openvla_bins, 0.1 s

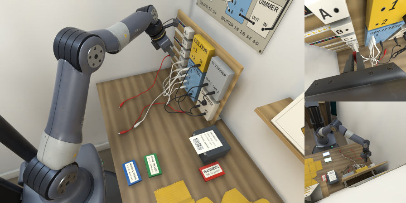R 90 -229 833, 50 41 76, 36 71 -61, 10. Base. Camera 719, 2 -65 -76

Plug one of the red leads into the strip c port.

132 128 130 128 129 128 1 128 128 128
